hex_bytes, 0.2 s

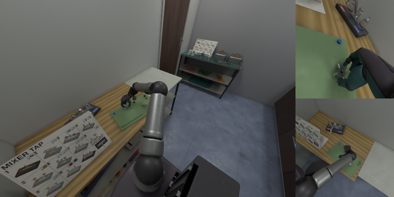R -206 720 661, -2 100 -1, -99 -2 -15, 22, tips 15 21 124, 15 72 125, 6 44 74, -10 40 66, -21 39 60. Base. Camera 756, 0 68 73, 100 0 0

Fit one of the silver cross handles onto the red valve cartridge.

8047FD83F800800800C57800800800800800800800800800800800800800800800800800800
